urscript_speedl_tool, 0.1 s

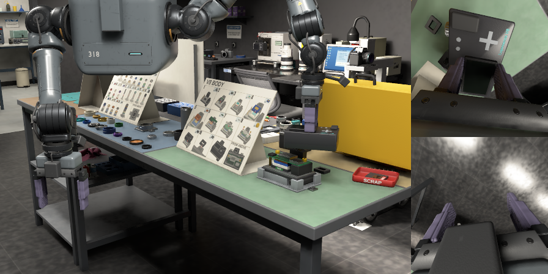R -351 437 1053, 0 100 0, -99 0 15, 94. L 304 323 1334, 0 100 0, -34 0 -94, 53. Base. Camera 1393, 0 26 97, 100 2 0

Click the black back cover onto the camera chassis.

speedl(in_tool([0.000, 0.000, 0.000, 0.00, 0.00, 0.00]), a=5) # right
rq_move(0) # right
speedl(in_tool([-0.152, -0.031, 0.018, 0.06, -0.04, 1.17]), a=5) # left
rq_move(137) # left
set_base([0.000, 0.000, 0.00])
